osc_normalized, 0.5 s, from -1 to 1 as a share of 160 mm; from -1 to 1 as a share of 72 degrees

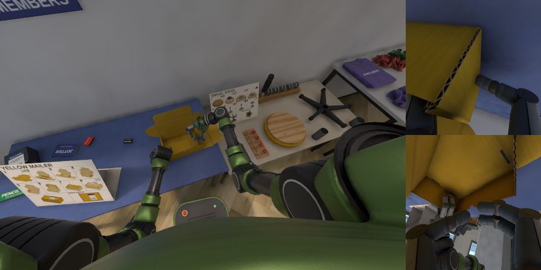R 514 -38 120, -27 52 -81, -51 -79 -33, 10, tips 0 -13 128, 12 13 130, -12 14 130. L 505 149 23, 48 -21 -85, -5 97 -26, 5, tips 0 10 128, 12 -12 131, -12 -12 131. Base. Camera 98 -14 903, 48 -10 -87, -20 -98 0

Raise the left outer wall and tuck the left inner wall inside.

[0.025, 0.146, 0.001, -0.129, -0.395, 0.364, 0.80, 0.000, 0.000, 0.000, 0.000, 0.000, 0.000, 0.000, 0.000, 0.000, 0.000, 0.000, 0.000, 0.000, 0.000, 0.000, 1.00, 0.000, 0.009, 0.004, 0.000, -0.007, 0.007, 0.000, -0.007, 0.001, 0.000, 0.000, 0.000]
